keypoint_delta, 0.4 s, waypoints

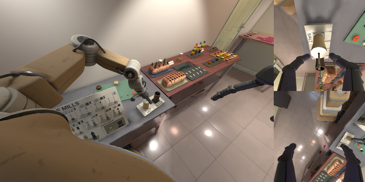R 323 239 148, 0 100 0, -87 0 50, 126, tips 0 -74 146, 0 74 147. L 68 532 395, 30 93 23, -60 0 80, 53, tips 0 35 146, 0 -35 146. Base. Head 30 48. Camera 677, 0 75 67, 100 0 0

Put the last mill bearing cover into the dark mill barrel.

R500500500 L453412524500499503503499493t500503500i500497500 B500500500
